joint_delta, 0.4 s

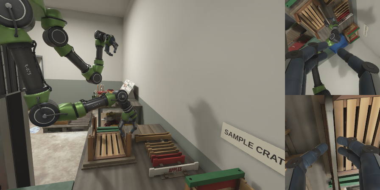R joints -19 5 100 -9 -72 -161, 518 -82 105, -11 2 -99, -99 -1 11, 18, tips 0 -18 146, 12 17 146, -12 17 147. L joints 35 40 136 85 -105 -161, 447 245 595, 17 -61 -77, 74 -44 51, 18, tips 0 18 146, 12 -17 146, -12 -17 147. Torso joints 739. Base. Camera 393 -850 490, 26 95 -18, 97 -25 6

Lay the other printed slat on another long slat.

R497516514454451570500t500500500i500500500m500501500 L500500500500500500501t500500500i500501500m500500500 B500500500
